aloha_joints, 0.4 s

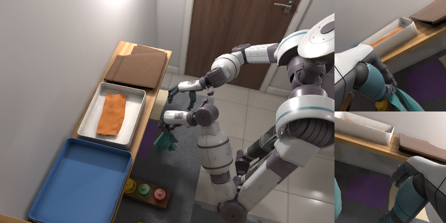R joints 38 38 -51 137 12 -88 77, 522 -33 281, 19 28 -94, 98 -13 16, 87, tips 20 4 153, 31 111 155, 6 111 155. L joints 25 29 -23 139 7 -98 41, 547 159 329, 24 -1 -97, -97 -9 -24, 0, tips 20 -47 153, 29 -58 153, 6 -61 153. Torso joints 569. Base. Camera 420 898 1522, 10 -57 -82, -97 -23 4
[0.438, 0.512, -0.409, 2.422, 0.130, -1.718, 0.724, 0.00, 0.020, -0.047, 0.153, 0.029, -0.058, 0.153, 0.006, -0.061, 0.153, 0.661, 0.667, -0.894, 2.384, 0.206, -1.541, 1.341, 0.73, 0.020, 0.004, 0.153, 0.031, 0.111, 0.155, 0.006, 0.111, 0.155, 0.569, 0.000, 0.000, 0.000]

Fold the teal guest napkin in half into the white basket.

[0.445, 0.480, -0.440, 2.428, 0.024, -1.790, 0.778, 0.00, 0.025, -0.076, 0.141, 0.029, -0.041, 0.145, 0.007, -0.054, 0.149, 0.477, 0.711, -0.842, 2.394, 0.132, -1.328, 1.531, 0.72, 0.021, 0.005, 0.153, 0.030, 0.110, 0.155, 0.006, 0.111, 0.155, 0.569, 0.000, 0.000, 0.000]
